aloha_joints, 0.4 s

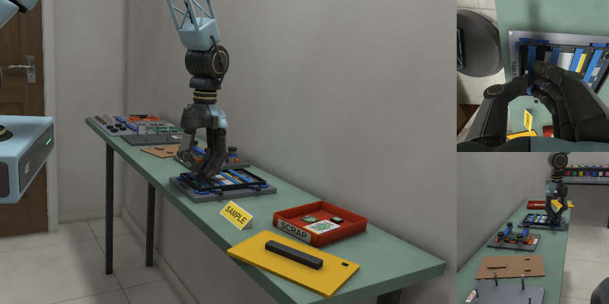R joints -15 27 13 125 -13 29 22, 528 229 59, 1 0 -100, 96 27 1, 0, tips 0 -10 174, 30 7 177, 0 11 178, -30 7 177. Torso joints 470. Camera 333 -782 360, 25 94 -23, 97 -23 8
[-0.253, 0.467, 0.235, 2.182, -0.221, 0.509, 0.381, 0.00, 0.000, -0.010, 0.174, 0.030, 0.007, 0.177, 0.000, 0.011, 0.178, -0.030, 0.007, 0.177, 0.470]

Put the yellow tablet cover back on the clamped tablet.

[-0.073, 0.448, 0.260, 2.191, -0.225, 0.535, 0.145, 0.23, 0.000, -0.032, 0.176, 0.030, 0.029, 0.178, 0.000, 0.029, 0.178, -0.030, 0.029, 0.178, 0.470]
